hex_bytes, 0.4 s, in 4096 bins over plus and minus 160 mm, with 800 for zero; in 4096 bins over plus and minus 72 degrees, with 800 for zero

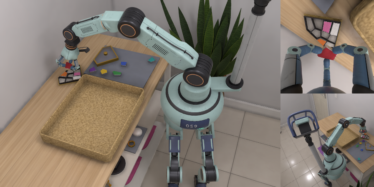R -436 1138 1367, -28 95 11, -19 6 -98, 32, tips 0 -23 132, 20 12 132, -23 11 132. Base. Camera 1241, -3 71 71, 100 4 0

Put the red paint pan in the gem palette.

60090B9AD7D68BB69FE1580080080080080080080780C801800800800
